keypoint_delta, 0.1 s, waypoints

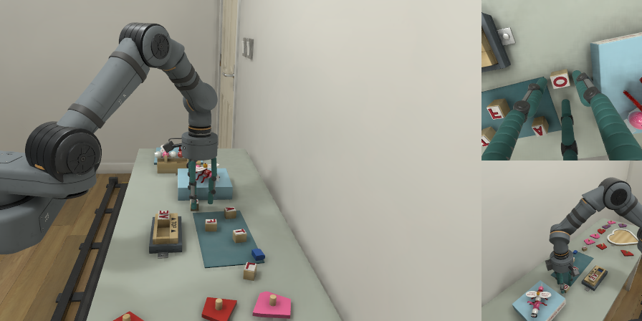R -100 479 1026, 0 100 0, -65 0 76, 52. Camera 508, 2 32 95, 100 -5 0

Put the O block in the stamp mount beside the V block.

R500499500488500514513500485
